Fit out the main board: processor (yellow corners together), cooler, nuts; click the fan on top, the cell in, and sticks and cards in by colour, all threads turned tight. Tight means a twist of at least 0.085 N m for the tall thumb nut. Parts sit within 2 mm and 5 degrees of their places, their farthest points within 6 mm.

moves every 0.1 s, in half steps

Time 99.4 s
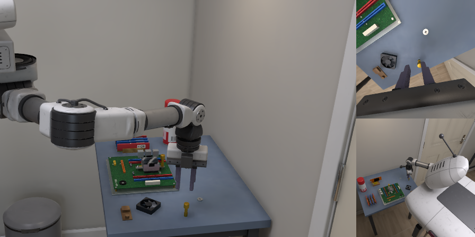C521 R513657527500600501600500494028e450586463

R511526468502444501500
R506524482500468500500
R503514492
R500506497500496500500
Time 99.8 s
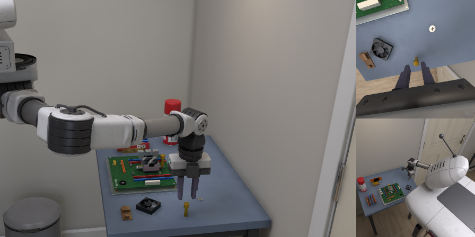C521 R515661522499600502597500522028e448589462

R500500500
hold
hold
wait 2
R500516500500500497500
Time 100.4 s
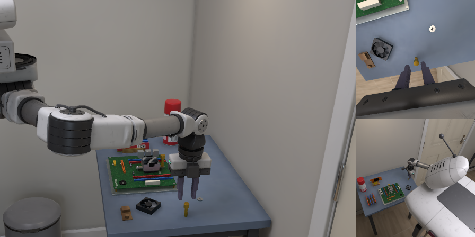C521 R515661522499600502597500523028e448589462

R503532500
R503540500
R503534500
R500522500
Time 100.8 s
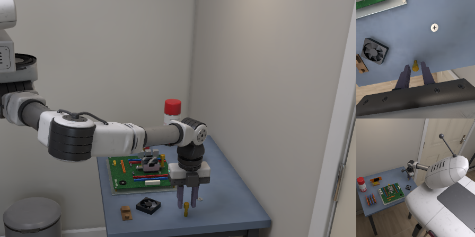C521 R515668522500600502597499523028e449593462

hold
hold
R498498499500500500496
hold
R500500500
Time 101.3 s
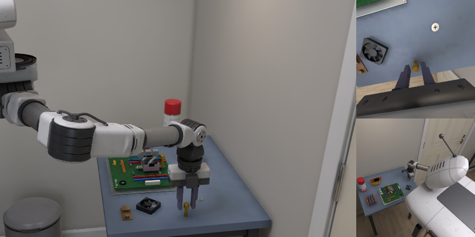C521 R515669522501600502597499523028e449593462

hold
R500500500500500500496
R500500500
R500500500500500500496
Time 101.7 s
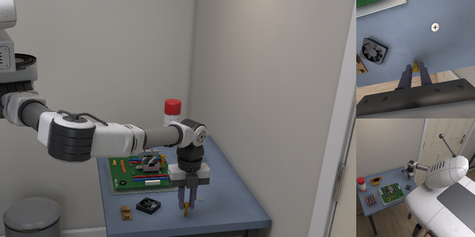C521 R515669522501600502597499523020e449593462

hold
R500500500500500500496
hold
R500500500500500500496
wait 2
R500488500
